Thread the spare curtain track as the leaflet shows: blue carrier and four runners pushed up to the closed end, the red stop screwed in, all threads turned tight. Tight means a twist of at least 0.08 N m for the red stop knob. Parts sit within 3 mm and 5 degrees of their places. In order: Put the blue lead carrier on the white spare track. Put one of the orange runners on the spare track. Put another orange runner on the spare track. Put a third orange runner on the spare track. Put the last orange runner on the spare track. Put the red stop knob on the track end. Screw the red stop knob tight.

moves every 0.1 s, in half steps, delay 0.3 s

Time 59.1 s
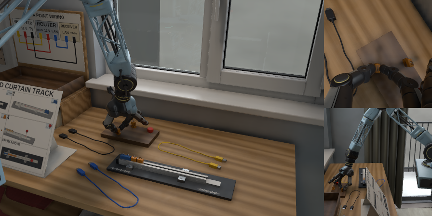C525 R461653537483592536582494557007t500483675i530616665m500513678r470614666e445490460

R501498498i500497502r500492505
R511482490i500497502
R525462478500498500500i500497502r500495502
R550464455500494500500
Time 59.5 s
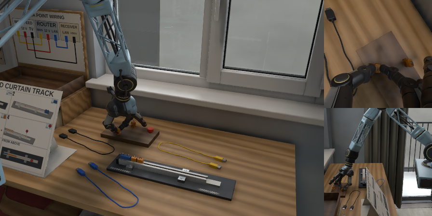C525 R461653537483592536582494557006t500483675i530609669m500513678r470605671e445490460

R572482434500488500500r500497502e525492462
R586498423500484500500r500495502
R589500423500482500500
R588500424500480500500r500498501
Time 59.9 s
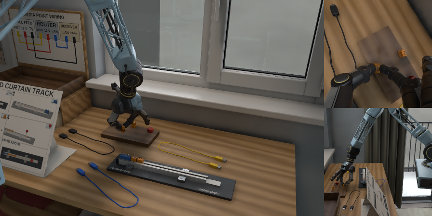C525 R471647528481592535580493560006t500483675i530607671m500513678r470600674e446486453

R588502424499480502500r500498501
R589502423499478502500
R589500423500476500500
R587500422500476500500
